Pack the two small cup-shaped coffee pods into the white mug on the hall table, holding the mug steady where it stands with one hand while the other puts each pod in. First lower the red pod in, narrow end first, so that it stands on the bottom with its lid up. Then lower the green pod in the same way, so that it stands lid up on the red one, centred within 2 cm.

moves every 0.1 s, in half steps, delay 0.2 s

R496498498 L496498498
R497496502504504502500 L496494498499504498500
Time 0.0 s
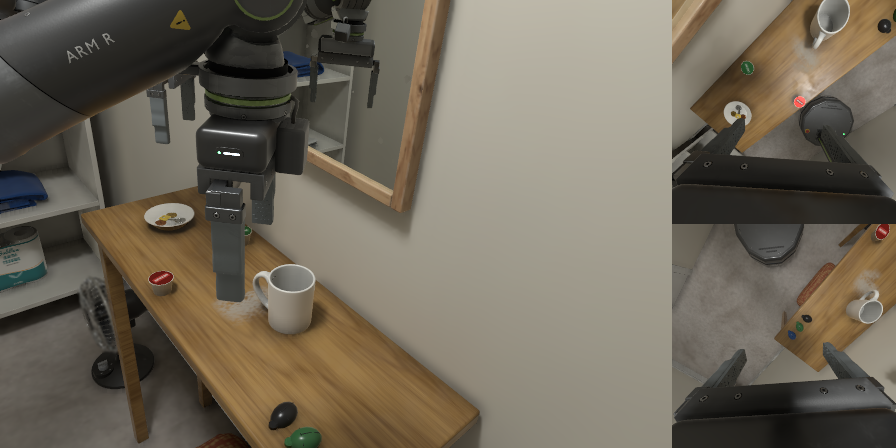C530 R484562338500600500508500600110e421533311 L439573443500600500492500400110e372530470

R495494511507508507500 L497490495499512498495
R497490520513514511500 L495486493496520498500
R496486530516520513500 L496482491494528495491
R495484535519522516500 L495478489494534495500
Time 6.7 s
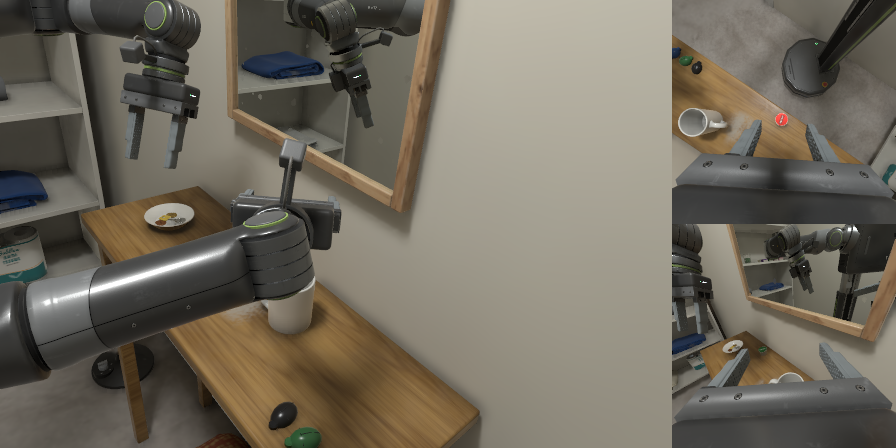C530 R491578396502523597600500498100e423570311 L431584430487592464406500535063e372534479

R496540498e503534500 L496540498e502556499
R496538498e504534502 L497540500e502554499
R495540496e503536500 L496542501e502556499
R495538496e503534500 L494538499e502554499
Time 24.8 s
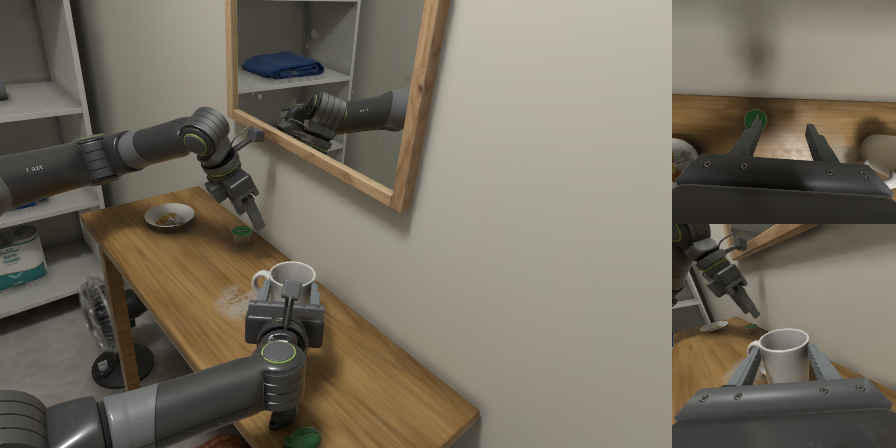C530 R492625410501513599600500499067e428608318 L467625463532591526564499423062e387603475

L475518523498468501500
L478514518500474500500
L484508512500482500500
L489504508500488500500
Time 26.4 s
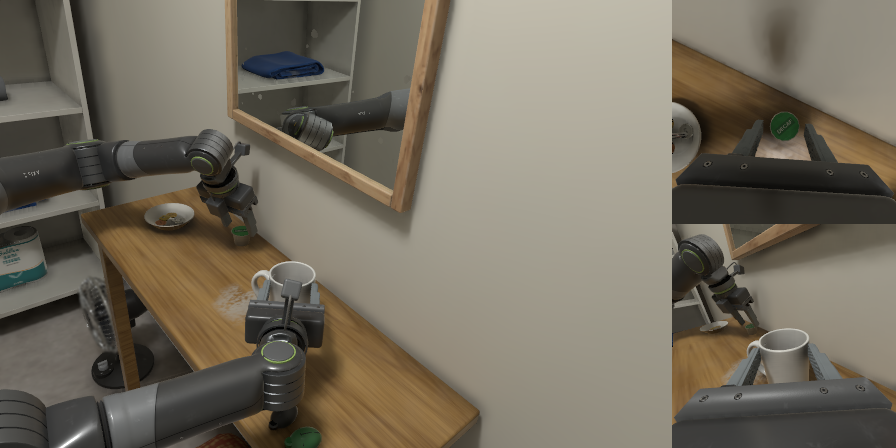C530 R492625410501513599600500499067e428608318 L460639474518592534588500453055e383608475

hold
hold
L497496500500500500497
hold
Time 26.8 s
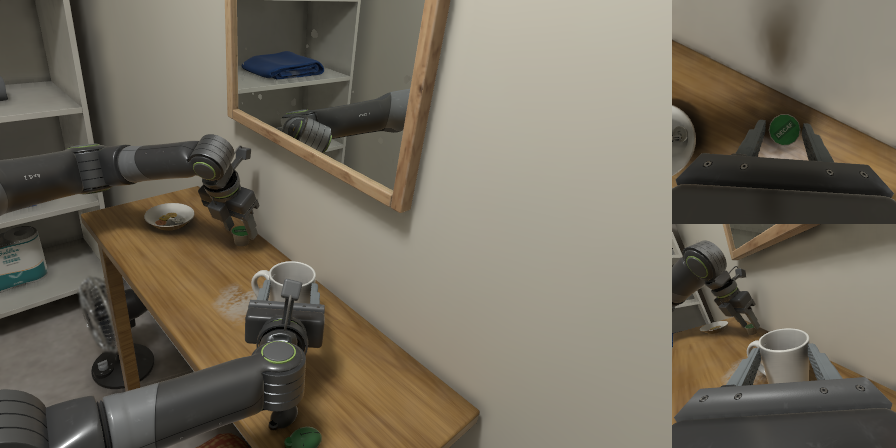C530 R492625410501513599600500499067e428608318 L461640475519592535588500453052e382609475

L497498500500500500497
hold
L498498497500500500497
hold
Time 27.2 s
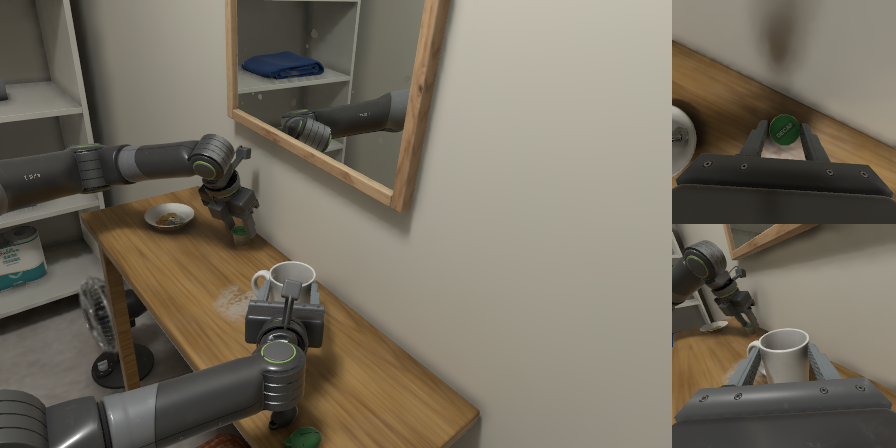C530 R492625410501513599600500499067e428608318 L461640475518592535588500453046e382609475

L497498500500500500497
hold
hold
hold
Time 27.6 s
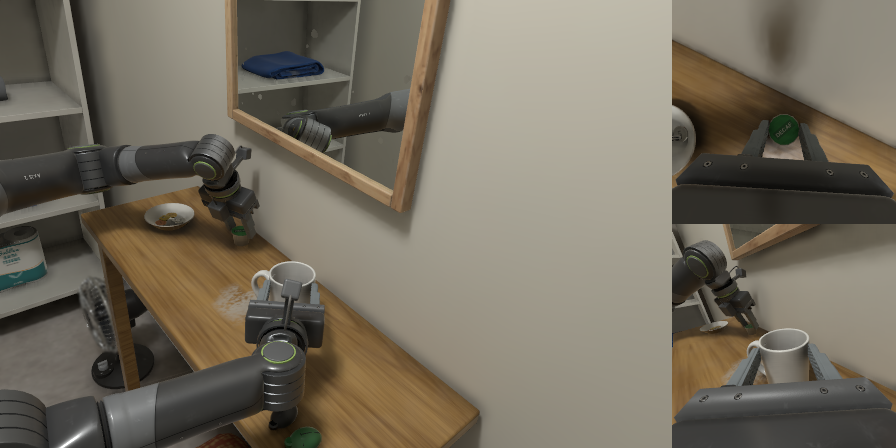C530 R492625410501513599600500499067e428608318 L461640475518592535588500452043e383609475

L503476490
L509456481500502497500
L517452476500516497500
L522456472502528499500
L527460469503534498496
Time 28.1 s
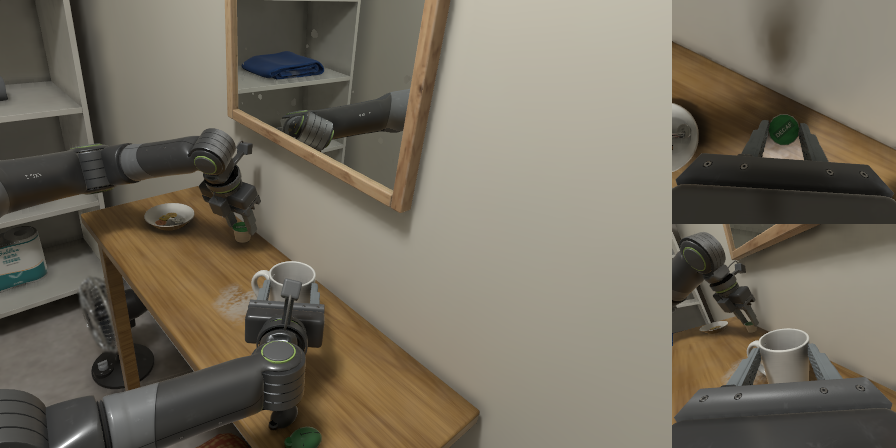C530 R492625410501513599600500499067e428608318 L462634472520592534587499451043e386607474

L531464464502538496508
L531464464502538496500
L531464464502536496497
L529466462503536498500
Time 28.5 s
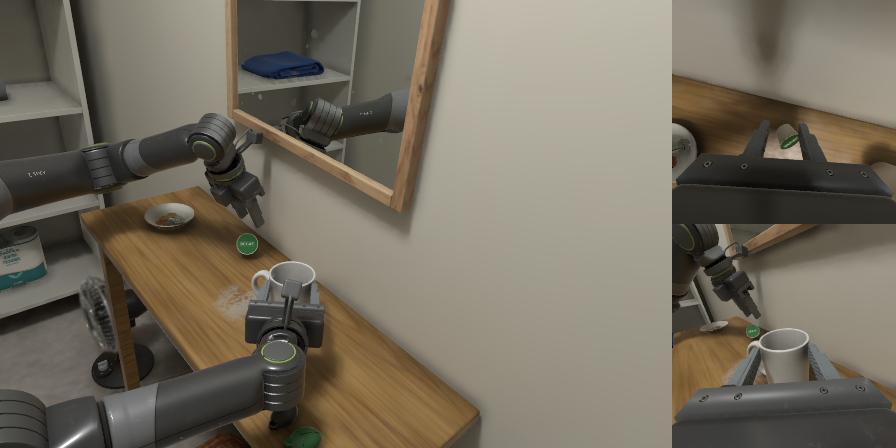C530 R492625410501513599600500499067e428608318 L468627466529591530573499432040e390607473

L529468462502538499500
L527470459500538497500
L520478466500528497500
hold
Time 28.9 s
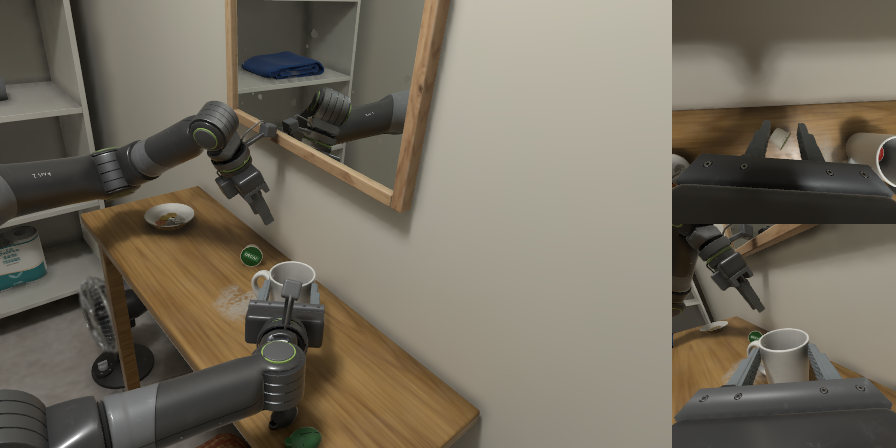C530 R492625410501513599600500499067e428608318 L476619457538590520548499412037e398608469

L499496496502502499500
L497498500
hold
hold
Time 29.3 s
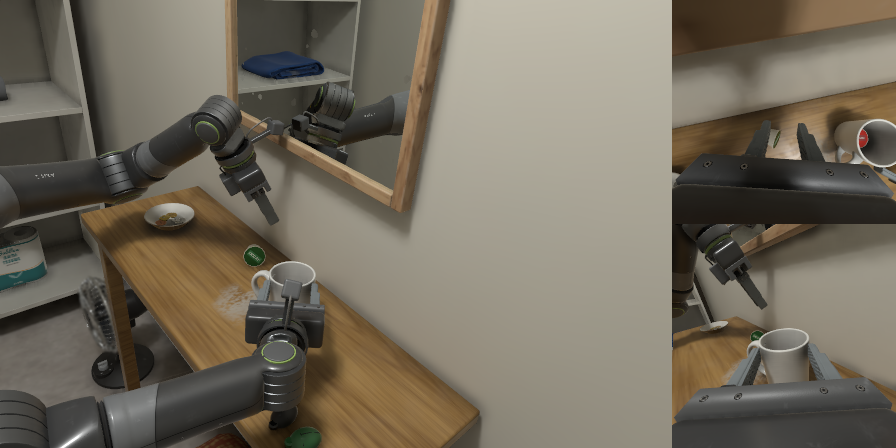C530 R492625410501513599600500499067e428608318 L478617454541589517540500408037e400609468

L496500498497494500500
L493502497496488501503
L492506499493480500500
L490508497490472500505
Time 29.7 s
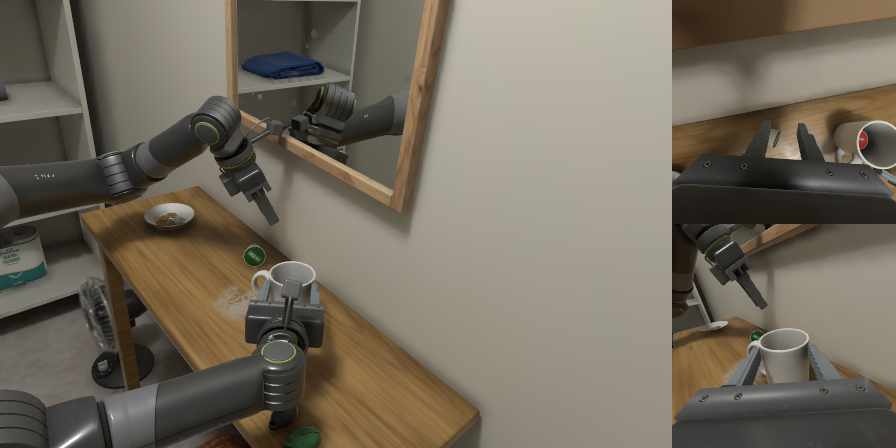C530 R492625410501513599600500499067e428608318 L478618454540590518544498410037e400609468

L489510498487468499500
L489510498487468499504
L489512498487468499500
L489512498487468499503
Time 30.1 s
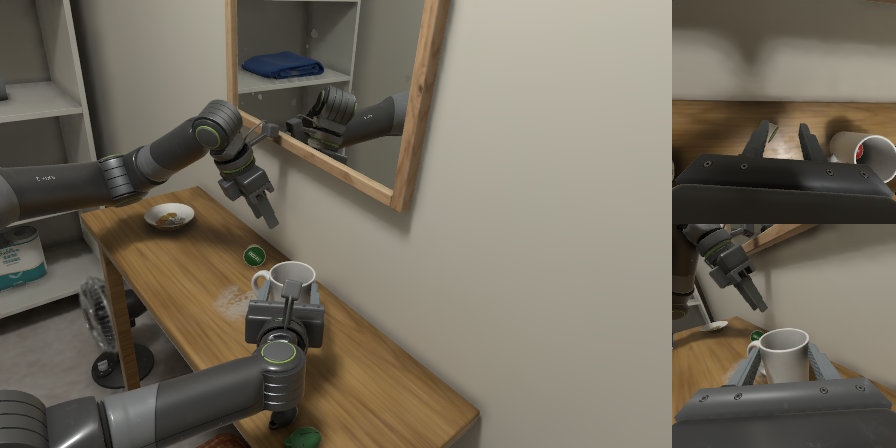C530 R492625410501513599600500499067e428608318 L476620454537591518561492421045e401610468

L489512498488468501500
L489512498488468501500
L488510496487466499500
L488512496487466499505
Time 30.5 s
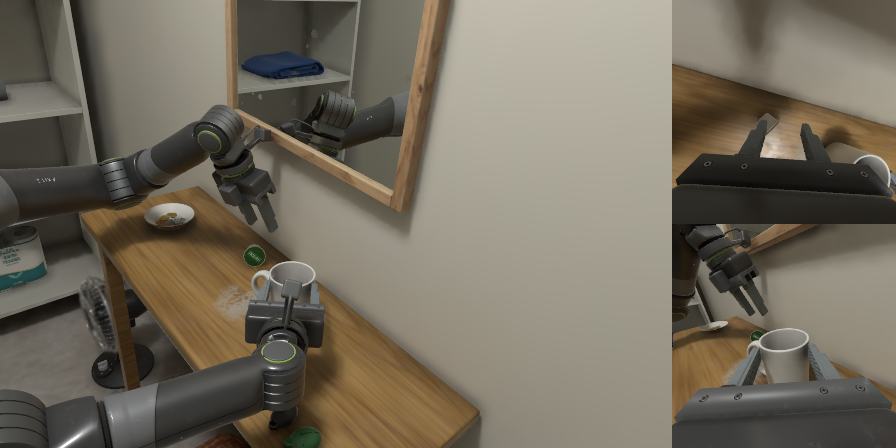C530 R492625410501513599600500499067e428608318 L474623454532593518578485439048e401612467

L489512498487468499500
L489512498487468499503
L489510498488468501500
L490510497488468501500
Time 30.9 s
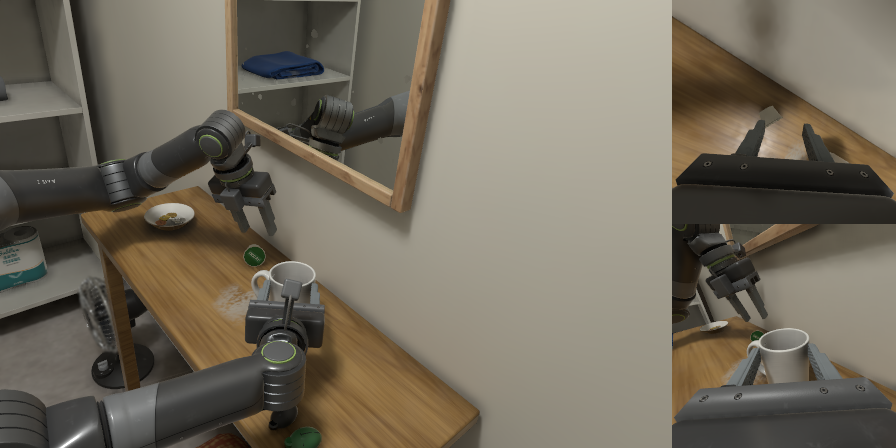C530 R492625410501513599600500499067e428608318 L472626453528595516591480463056e400613467

L489510495487468499500
L488512496487468499505
L489510498487468499500
L490510497487468499500
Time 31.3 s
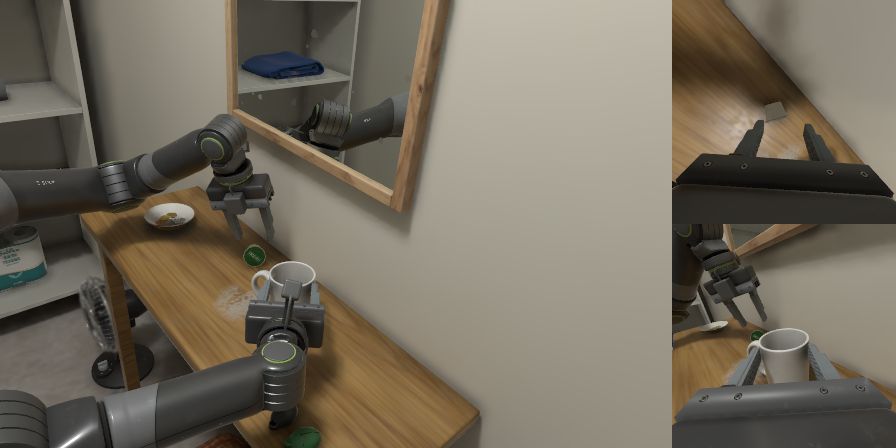C530 R492625410501513599600500499067e428608318 L470629453524596514597478488061e399614467

L490510497490470500500
L490508497493476500500
L493504497494484499500
L496502498494490499503
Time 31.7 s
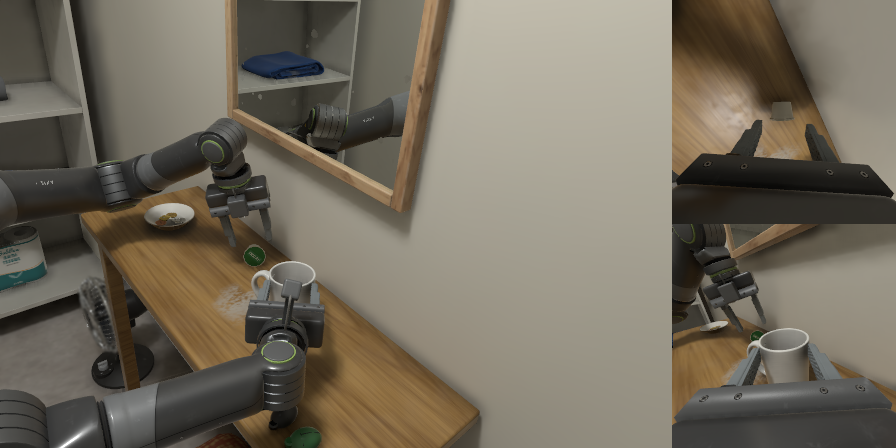C530 R492625410501513599600500499067e428608318 L469632453521597511596478515061e397614468

L496500498497494500500
hold
L497498500500498500500
hold
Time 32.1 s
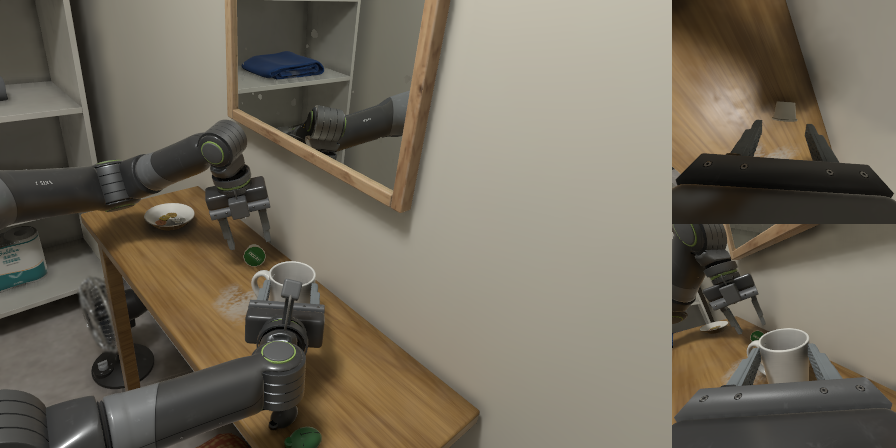C530 R492625410501513599600500499067e428608318 L468633453520597509595478521061e397614468

L498496497
L498496497
hold
hold
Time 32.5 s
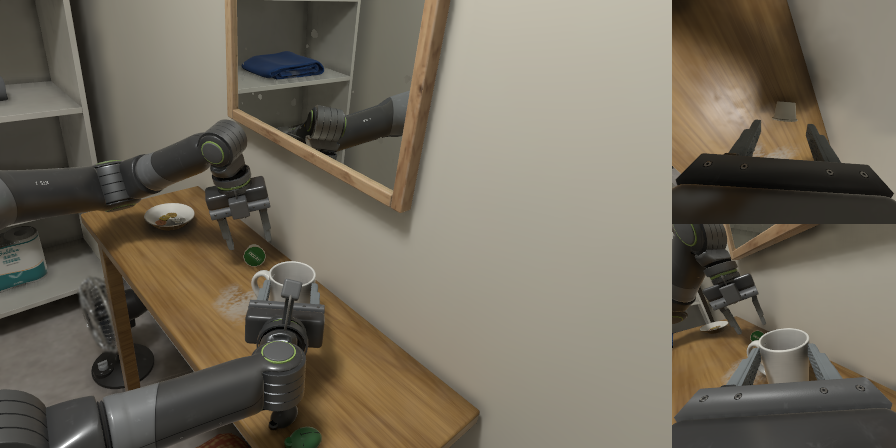C530 R492625410501513599600500499067e428608318 L468633453520598509595478521064e397614468

L501514502500502500497
L506530501500504500500
L506534501500504500500
L504532502502504499500
L504526502
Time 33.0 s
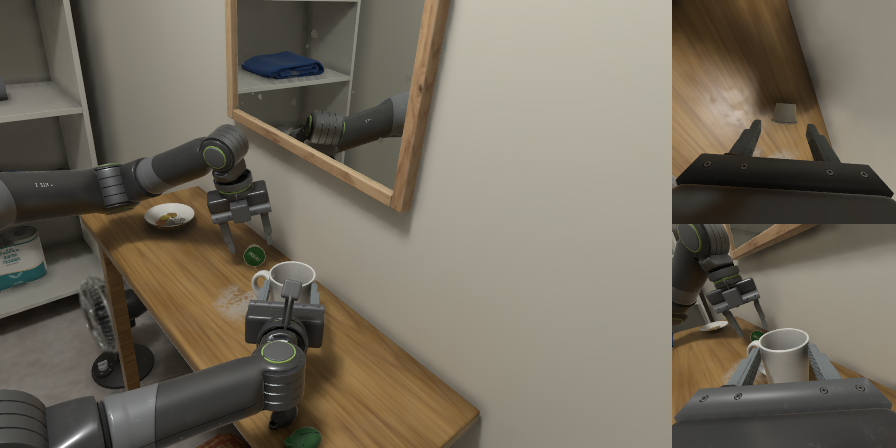C530 R492625410501513599600500499067e428608318 L469636453520598509596478520064e396616468

L503520500500500500497
L500512500500500500500
hold
hold
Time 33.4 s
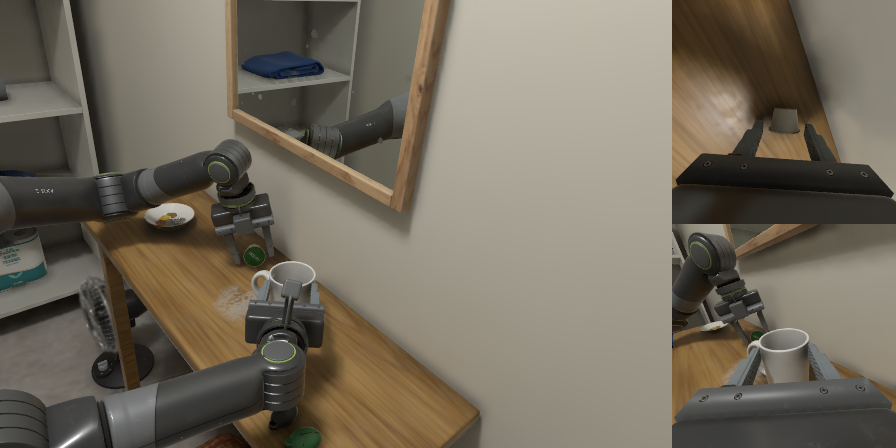C530 R492625410501513599600500499067e428608318 L471643454520598509596478518058e396621466

L499496498499500498497
hold
L496498498500500500497
hold
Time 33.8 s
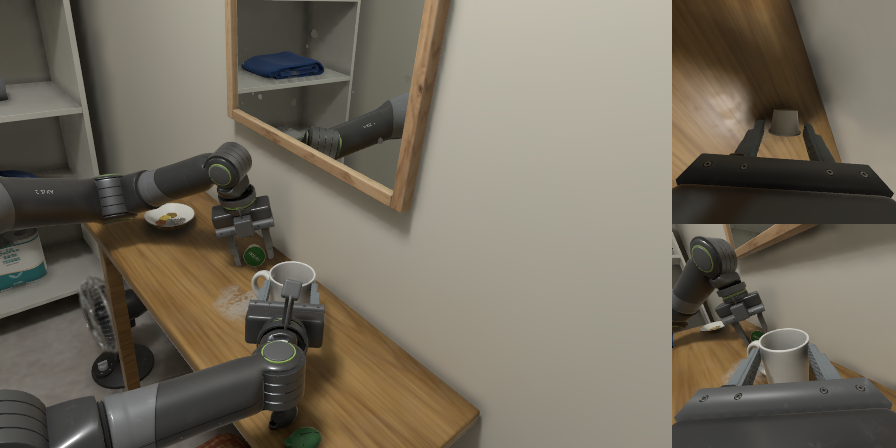C530 R492625410501513599600500499067e428608318 L471643453521597508596478518055e395620467

L497496500500500500497
hold
L499498498500500500497
hold
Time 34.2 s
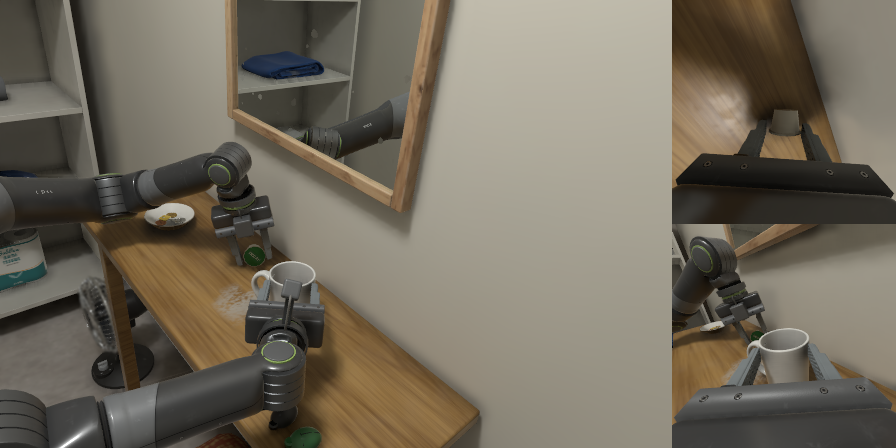C530 R492625410501513599600500499067e428608318 L471643453521597508596478518049e395620467

L499498498502500499497
hold
L496498498500500500497
hold
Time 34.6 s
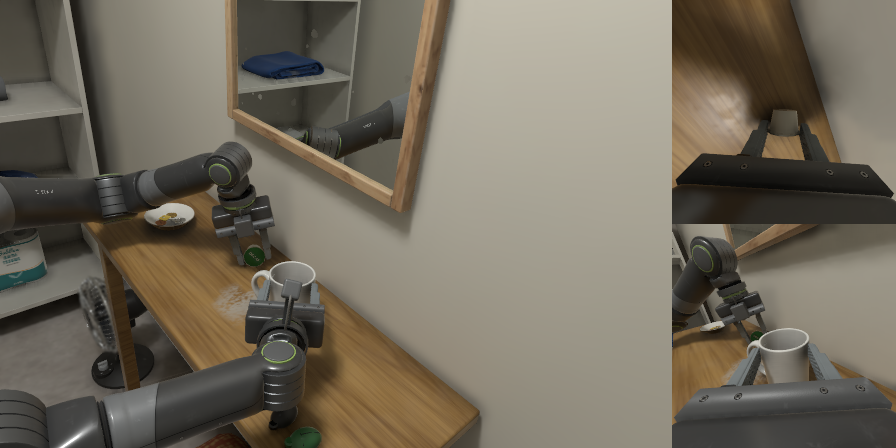C530 R492625410501513599600500499067e428608318 L471643454521597509596478518044e396621466

hold
hold
L498482497497500500500
L497468492493498497500
L496472491484494494500
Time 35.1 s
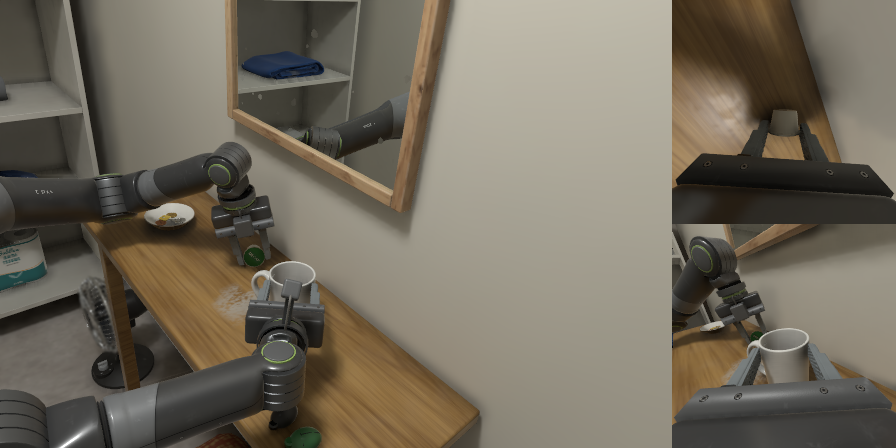C530 R492625410501513599600500499067e428608318 L471642453521598508596478518044e396620467

L495484486473492492500
R492496496 L497488485466492490500
L497488485465492488500
L496490483466490490500
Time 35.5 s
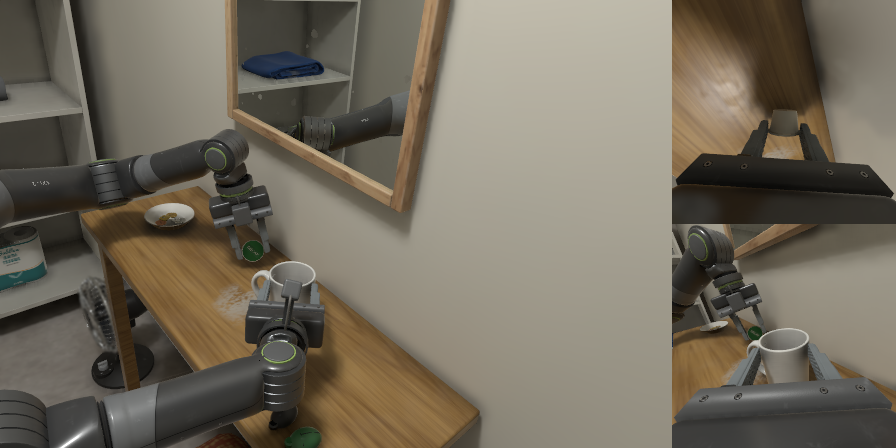C530 R492625410501514599600500499067e428608318 L470638451526596491594477527044e390612472

L496490481466490490500
L497492482466490490500
L496494483466492490500
L496494483465492488500
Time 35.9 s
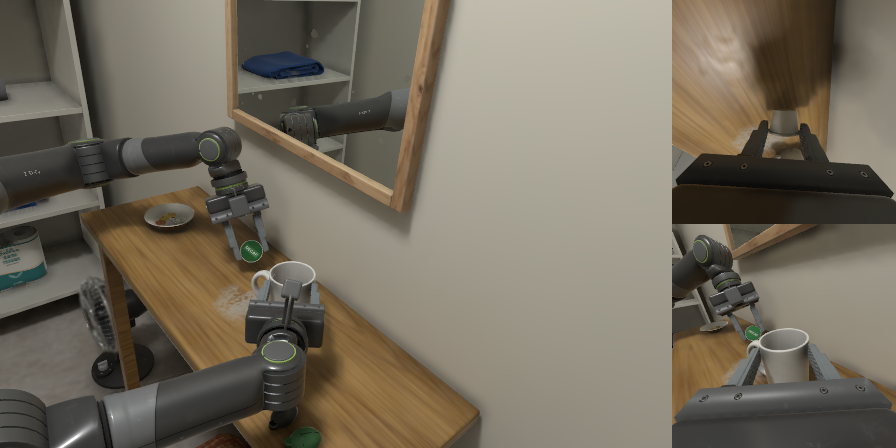C530 R492625410501514599600500499067e428608318 L470636447534589469589480540044e381604476

L496494483465490488500
L495496486466490490500
L494498485466492490500
L496500483466492490500
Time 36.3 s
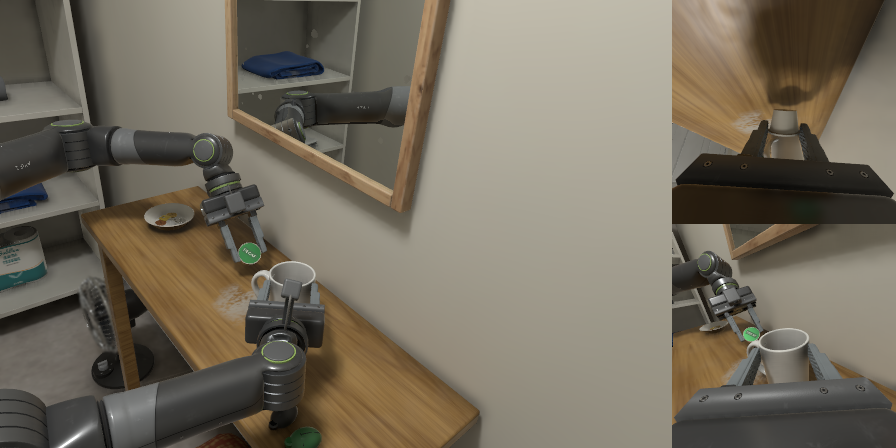C530 R492625410501514599600500499067e428608318 L470636444543575450585485551044e373597479

L497500485466490490500
L495498486466490490500
L494498487467492489500
L496498491471494491500
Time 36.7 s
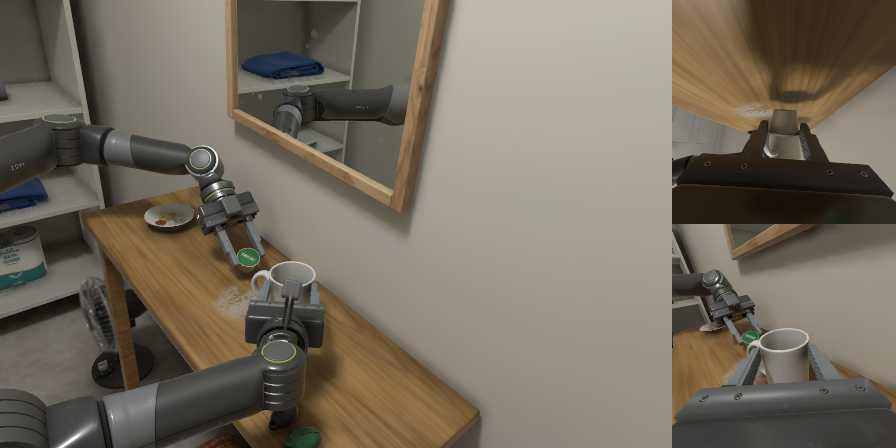C530 R492625410501514599600500499067e428608318 L470636441552556436580493560044e368597479

L495500493478494493500
L495506493488496496500
L494512492
L495510496
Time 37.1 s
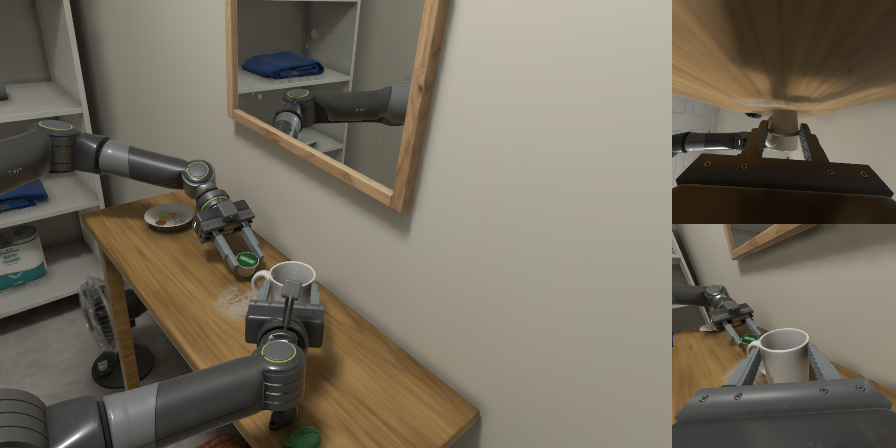C530 R492625410501514599600500499067e428608318 L469637440558543430577500564044e365601479

L496506498500500500514
hold
hold
hold
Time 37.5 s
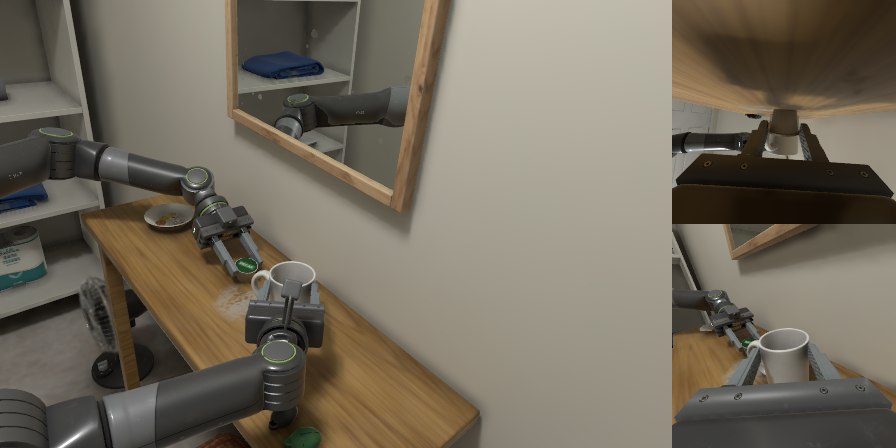C530 R492625410501514599600500499067e428608318 L469639439558542430577500564044e365604479

hold
hold
L494496499502500499500
L491488504507500503500
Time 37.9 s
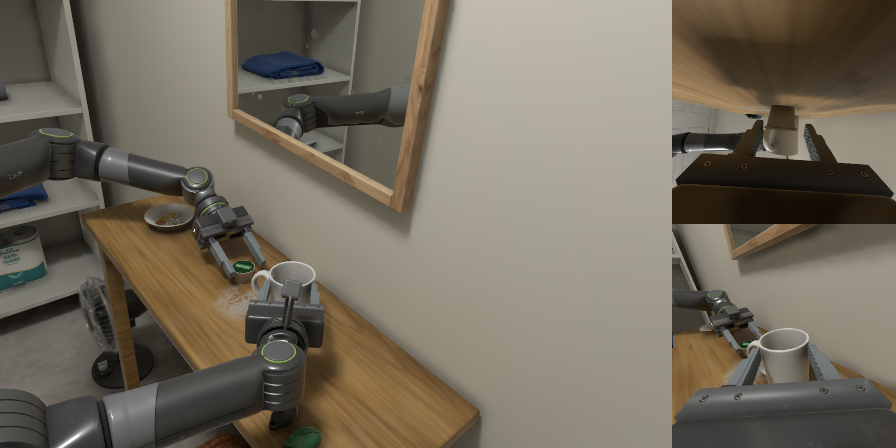C530 R492625410501514599600500499067e428608318 L469639439558542430577500564058e365604479

L489480508511500509500
L490478507519500516500
L489480505524500520500
L491484504526502523500
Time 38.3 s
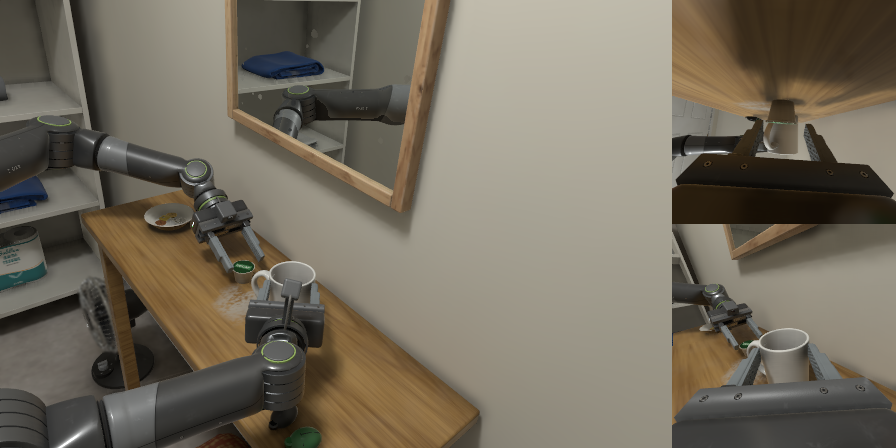C530 R492625410501514599600500499067e428608318 L468637441555552434577500564058e366595480

L491488504526502523503
L492490503528500522500
L492490503528500522500
L492490503528500522500
